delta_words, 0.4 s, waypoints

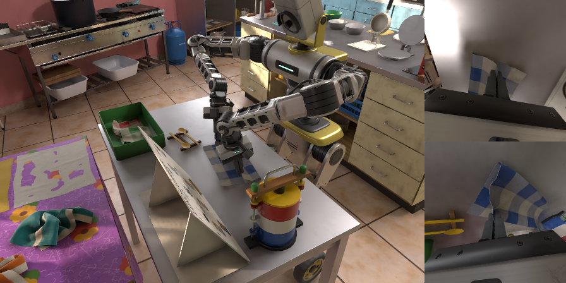R -1 700 1083, -3 86 -51, 91 -19 -38, 2. L 71 700 865, 19 98 11, -93 22 -31, 2. Base. Camera 757, -2 56 83, 100 4 0

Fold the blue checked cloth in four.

R left 19 down 19 near 4 tipnear 4 cw 4 close 1 L left 21 down 21 near 6 tipaway 1 cw 1 tipright 3 close 2 B500500500
